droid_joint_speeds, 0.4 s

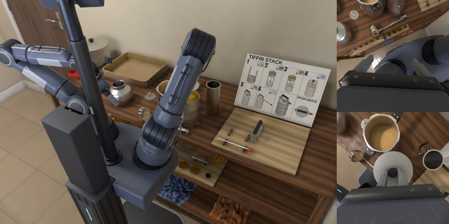R joints -7 24 12 105 -22 43 -15, 475 -91 253, 23 23 -95, 71 -71 0, 26. L joints -65 -31 12 141 -15 73 46, 145 106 324, 32 -19 -93, -51 -86 0, 110. Torso joints 586. Base. Camera -536 -653 1012, 64 44 -63, 52 -85 -7

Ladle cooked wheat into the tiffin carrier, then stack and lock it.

[0.02, 0.04, -0.02, 0.03, -0.01, -0.04, -0.01, 1.00, 0.00, 0.00, 0.00, 0.00, 0.00, 0.00, 0.00, 0.00, 0.000, 0.000, 0.000, 0.000]
